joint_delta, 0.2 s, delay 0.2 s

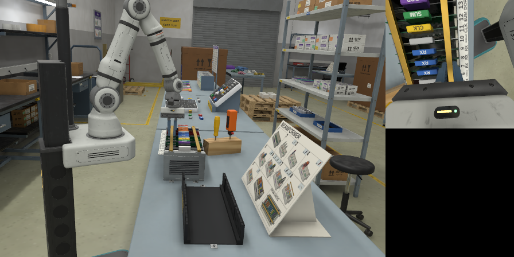R joints 3 15 143 -24 30 -47, 353 -58 137, -9 -19 -98, -91 42 0, 13. Torso joints 594. Base. Camera -250 -1379 549, 46 85 -26, 88 -46 5

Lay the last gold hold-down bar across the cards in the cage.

R503498502505495493511 B500500500
